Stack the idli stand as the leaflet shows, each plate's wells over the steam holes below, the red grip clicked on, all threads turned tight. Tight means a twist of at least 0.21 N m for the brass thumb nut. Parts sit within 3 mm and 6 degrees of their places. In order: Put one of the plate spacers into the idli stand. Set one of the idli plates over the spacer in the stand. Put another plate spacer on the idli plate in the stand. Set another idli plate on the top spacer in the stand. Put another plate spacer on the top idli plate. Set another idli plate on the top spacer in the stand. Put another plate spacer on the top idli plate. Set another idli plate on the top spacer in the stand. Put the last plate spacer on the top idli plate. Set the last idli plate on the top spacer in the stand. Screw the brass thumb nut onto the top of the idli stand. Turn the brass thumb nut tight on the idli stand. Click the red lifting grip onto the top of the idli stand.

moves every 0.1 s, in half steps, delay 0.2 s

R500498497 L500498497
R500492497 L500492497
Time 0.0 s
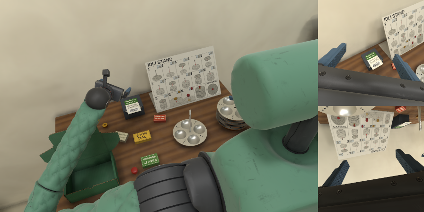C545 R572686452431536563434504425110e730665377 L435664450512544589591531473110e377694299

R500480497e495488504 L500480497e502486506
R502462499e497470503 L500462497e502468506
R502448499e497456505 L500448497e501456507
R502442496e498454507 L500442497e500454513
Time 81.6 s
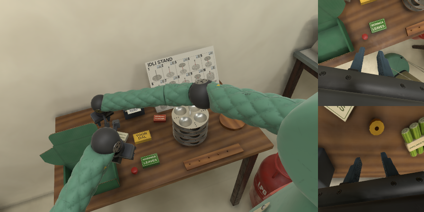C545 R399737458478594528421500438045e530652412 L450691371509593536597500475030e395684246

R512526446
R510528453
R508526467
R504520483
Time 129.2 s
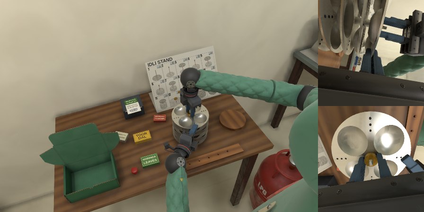C545 R517707438500600500540500409028e639675419 L522708419547500588500400500003e497739248

hold
hold
R500498497500492500500
R500498497500478500500
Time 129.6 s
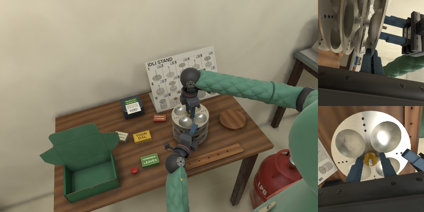C545 R517707437500600500530500405040e639677418 L522708419547500588500400500003e497739248

R500496497500456500500
R500496497500436500500e504474517
R499496498501416502500
R499496498500402500500
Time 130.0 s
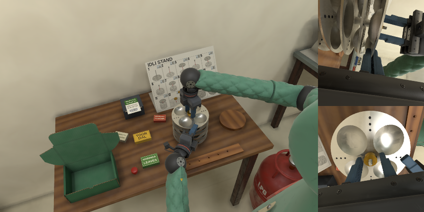C545 R517707437500600500551500414040e639675419 L522708419547500588500400500003e497739248

R500496497500392500500
R500496497500388500500
R500496497500386500500e503462519
R499496496500386500500
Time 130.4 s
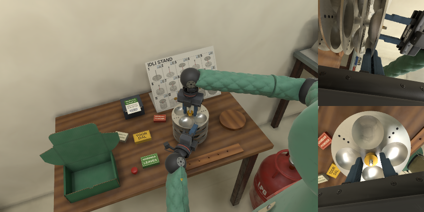C545 R517707438500600500595500469040e641668423 L522708419547500588500400500003e497739248

R499496498500386500500
R499498496500386500500
R500496497500388500500
R500496497500388500500
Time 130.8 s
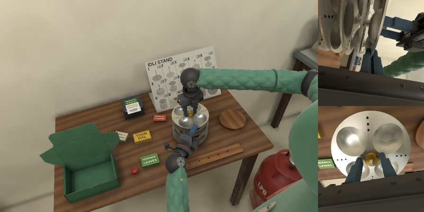C545 R517707438500600500587500549040e642661426 L522708419547500588500400500003e497739248

R500496497500388500500e496470514
R500496497500388500500
R499496498500388500500
R500496497500388500500
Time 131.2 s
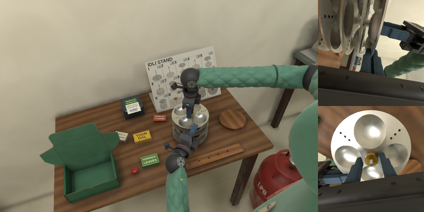C545 R517707438500600500523500597040e643655429 L522708419547500588500400500003e497739248

R499496496500386500500
R497496497500388500500
R499498496500388500500e493476511
R500496497500388500500
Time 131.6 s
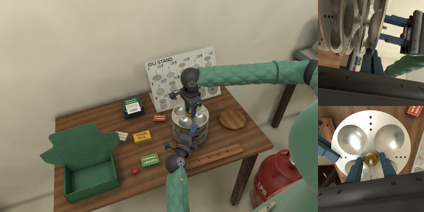C545 R517707437500600500445500583040e643650431 L522708419547500588500400500003e497739248

R500496497500386500500
R500496497500388500500
R500496497501388502500
R499496498501388502500e496478508
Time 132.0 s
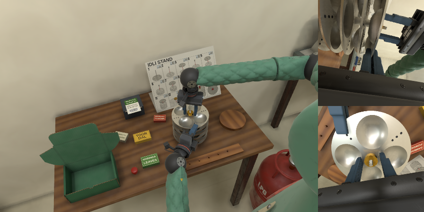C545 R517707437500600500401500516040e642645433 L522708419547500588500400500003e497739248

R499496498500388500500
R500496497500386500500
R499498496500394500500
R500496497500408500500
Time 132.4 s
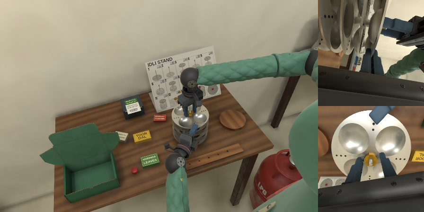C545 R517707438500600500421500439040e642641434 L522708419547500588500400500003e497739248

R500496497500424500500
R500496497500444500500
R499496496500466500500
R497496497500486500500
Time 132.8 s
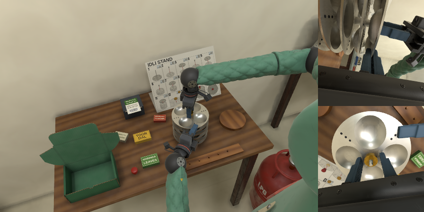C545 R517707438500600500472500404040e642638435 L522708419547500588500400500003e497739248

hold
hold
R500498497
hold
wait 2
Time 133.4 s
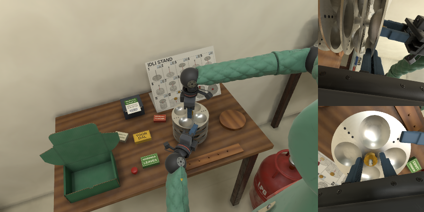C545 R517707438500600500482500402040e642637435 L522708419547500588500400500003e497739248

R500498497
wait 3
R500494497
R500492497503500500460
hold
R499496496500500500500
hold
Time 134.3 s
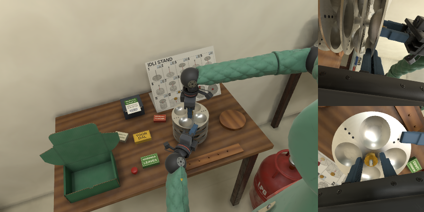C545 R517706438500600500482500402040e642637435 L522708419547500588500400500003e497739248

R499498496500502500500
R499500496500510500500e494498502
R499502496500520500500
R499502496500540500500
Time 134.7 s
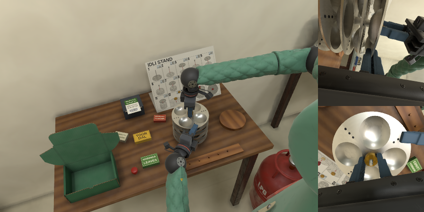C545 R517706438500600501481501402028e642637435 L522708419547500588500400500003e497739248

R500504497500558500500
R500504497500568500500
R500504497500568500500
R500504497500568500500
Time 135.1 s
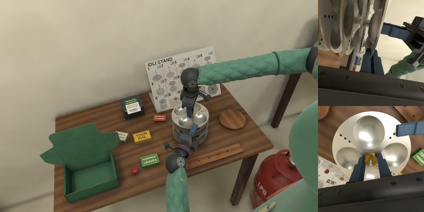C545 R517706438500600501457501410028e642638435 L522708419547500588500400500003e497739248

R500506497500570500500
R500506497500568500500
R500506497500570500500e495514497
R500506497500570500500
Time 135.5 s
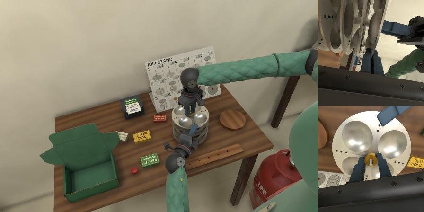C545 R517706438500600501419501441028e642641434 L522708419547500588500400500003e497739248

R500506497500568500500
R500506497500560500500
R500506497500550500500
R500506497500546500500
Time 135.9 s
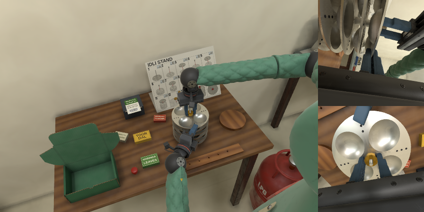C545 R517706438500600500401500486028e642643434 L522708419547500588500400500003e497739248

R500506497500544500500
R500506497500544500500
R500506497500544500500
R500506497500544500500
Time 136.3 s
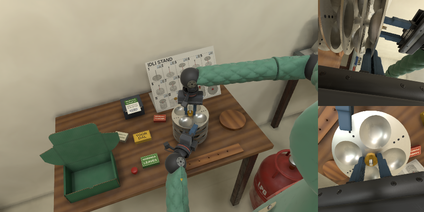C545 R517706438500600500402500519028e643645433 L522708419547500588500400500003e497739248

R500506497499542498500e494508500
R500506497499528498500
hold
hold
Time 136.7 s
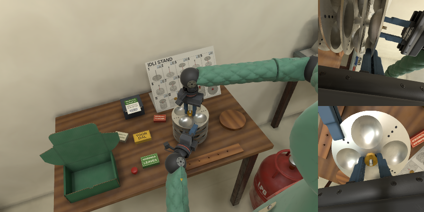C545 R517706438500600500412500547028e642647432 L522708419547500588500400500003e497739248

R500504497500510500500
R500504497501522502500
R500504497501532502500
R500504497500540500500
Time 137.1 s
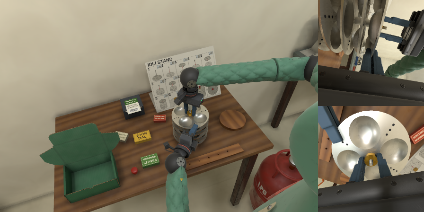C545 R517706438500600500415501553028e642647432 L522708419547500588500400500003e497739248

R500504497500542500500
R500504497500540500500
R500504497500526500500
hold
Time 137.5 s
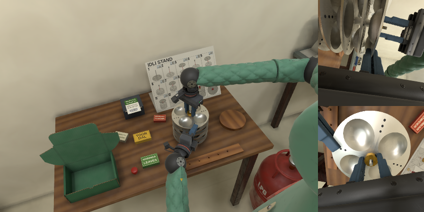C545 R517706438500600500431500572028e643648432 L522708419547500588500400500003e497739248

hold
R500504497500512500500
R500504497502522499500
R500504497502534499500
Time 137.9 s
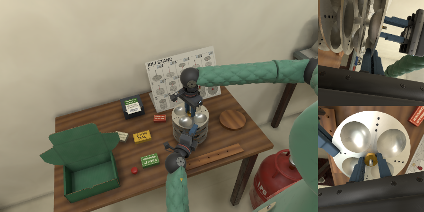C545 R517706438500600500439500579028e643649431 L522708419547500588500400500003e497739248

R500504497500540500500
R500504497500542500500
R502504496500540500500
R502504496500526500500
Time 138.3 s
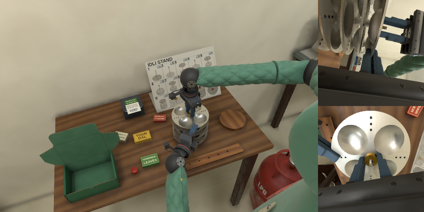C545 R517706438500600500456500590028e642650431 L522708419547500588500400500003e497739248

hold
hold
R500502497500504500518 L500496497502498499511
R500500497
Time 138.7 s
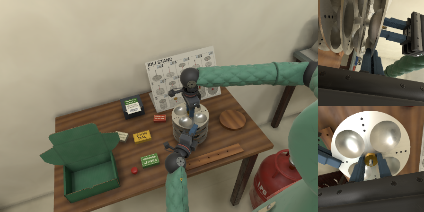C545 R517706438500600500473500596028e643652430 L522708419547500588500400500003e497739248

hold
L499496498500500500500
hold
hold
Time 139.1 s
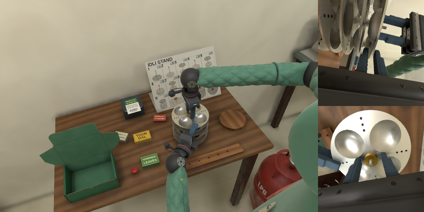C545 R517707438500600500474500597046e643652430 L523708419547500588500400500014e497739248

L499498496
hold
hold
L500498497
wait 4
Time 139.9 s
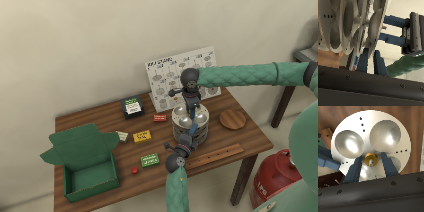C545 R517707438500600500474500597046e643652430 L522708419547500588500400500014e497739248

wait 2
R499484496 L495496488
R499470496 L489498478
R497452497e495480510 L480498461
R497442497 L477496454
R500446497 L478496458
R502462496 L484498472501500502534
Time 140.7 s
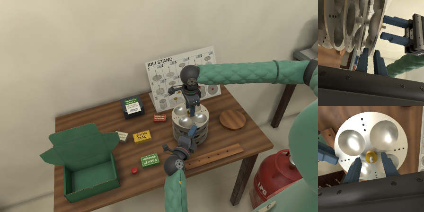C545 R517702438500600500475500597046e643650431 L520708415547500588500400500014e495739244

R513472500 L484502482500502506500
R525470502500502500500 L480506488495502510500
R546454505500506500500 L468512487490506519500
R565438505500508500500 L460516481486508527500
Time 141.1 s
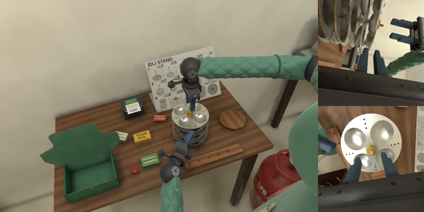C545 R518693437500600500474500597046e643646432 L517708409547501588501400500015e492739238

R576426506500508500500 L448520476486510533500
R579424504499508498500 L447520474484510534500
R580424505499510498500 L444522477484510534500
R579426506500510500500 L447522477484510534500
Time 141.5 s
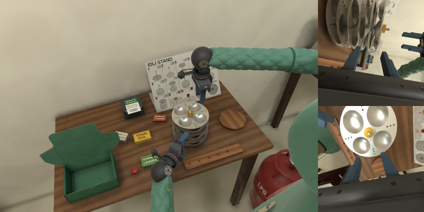C545 R530682439500600500479500598046e655639430 L509712406550517585519402508048e481737237

R577428508502508499500 L445522476484510534500
R573432506500508497500 L445520476483510533500
R555446503499506498500 L442522475483510533500
R535464501500504500500 L444520477484510534500
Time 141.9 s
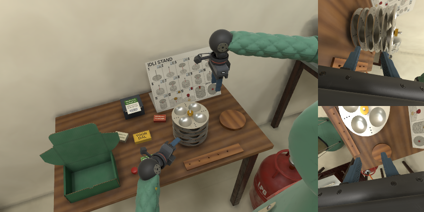C545 R547667441500600501486499599046e671630425 L497717401549539578544412517048e465733238

R516482500500502500500 L442520475484510534500
L440520475483510535500
Re495496504 L442520475483510533500
R500498497 L441520474483510533500
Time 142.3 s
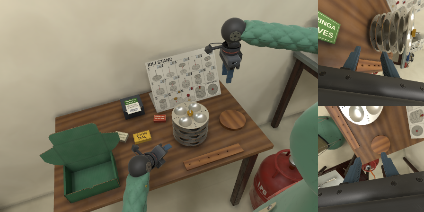C545 R556659442500600500489500599046e678625422 L485722397542559569565427522048e449728239

L441520474483510535500
L442518475484512534500
L441516474484510534500
L438518474483510533500
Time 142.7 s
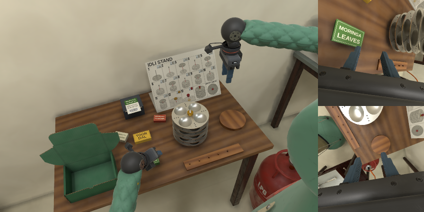C545 R556659442500600500489500599046e678624421 L473727392530576558582449525048e436721240

L438518474483510535500
L440518475483510535500
L442516475483510533500
L444512477486508530500
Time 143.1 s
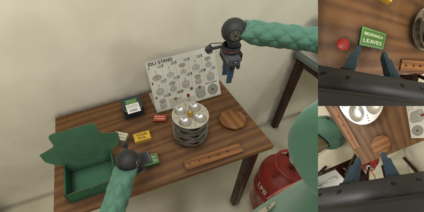C545 R556659442500600500489500599046e679624421 L460731387513587547594474523048e425714242

L456508482488506523500
L474504488492504515500
L488502492
L496500495500502503500
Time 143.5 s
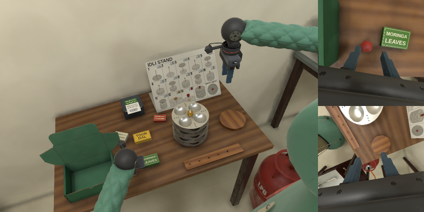C545 R556659442500600500489500599046e679623421 L449735383497593537598496518048e417708243

hold
hold
hold
hold
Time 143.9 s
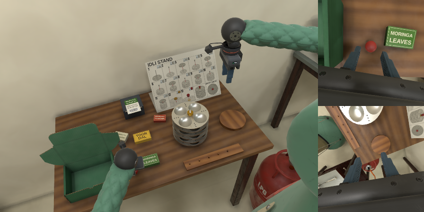C545 R556659442500600500489500599046e679623421 L448735382494593535599500517048e416707243

hold
L502498499
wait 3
L497510505
L495524512
L494536515500498500500
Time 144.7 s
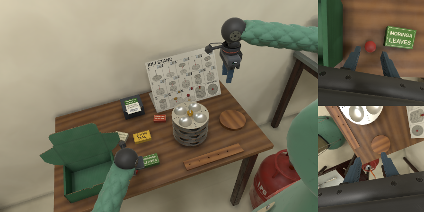C545 R556659442500600500489500599046e679623421 L448735382494593535599500517048e416707243

L495538512
L496534508
L498524501
L499512498
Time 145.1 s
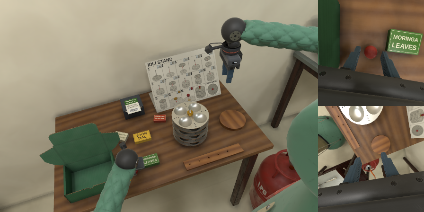C545 R556659442500600500489500599046e679624421 L447742385494593535598500518048e418709245

hold
hold
L500498497500500500460
L500498497500500500460
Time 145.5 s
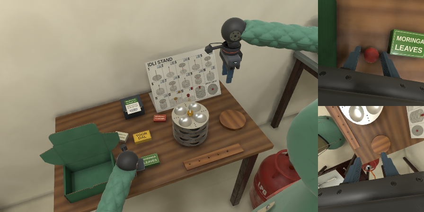C545 R556659442500600500489500599046e679623421 L447746386494593535598500518048e419709245

L500498497500500500460
L500496497500500500469
hold
hold
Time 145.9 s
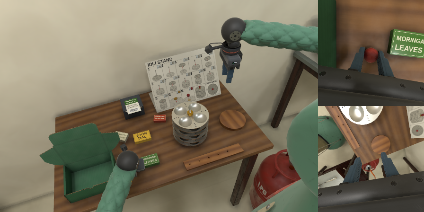C545 R556659442500600500489500599046e679623421 L447746386494593535598500518030e419709245

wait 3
L499484498
L501468502502502499500
L518448511502508499500
L536438524500514500500
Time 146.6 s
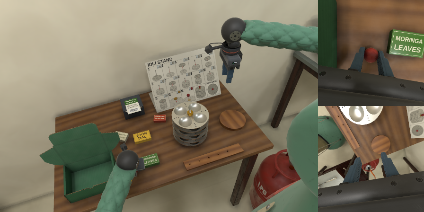C545 R556659442500600500489500599046e679624421 L447744386494593535598500518030e419709245

L555434540500520500500
L568434550500522500500
L575440552500520500500
L575440552500520500500
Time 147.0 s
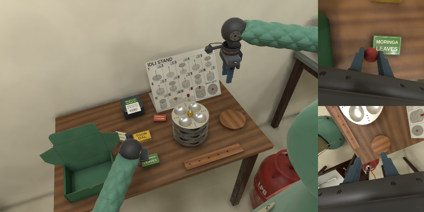C545 R556659442500600500489500599046e679623421 L456732393498593536600500506030e417707254

L575442552500520500500
L574444553502520499500
L578444555502522499500e533492598
L577442553500522500500
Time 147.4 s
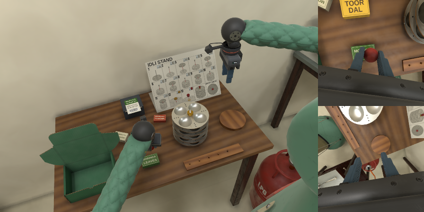C545 R556659443500600500489500599046e679623421 L471720405503593536600500492030e420706272

L577444550500520500500
L578440555500520500500
L577442553502520499500
L575444552502520499500e544476592
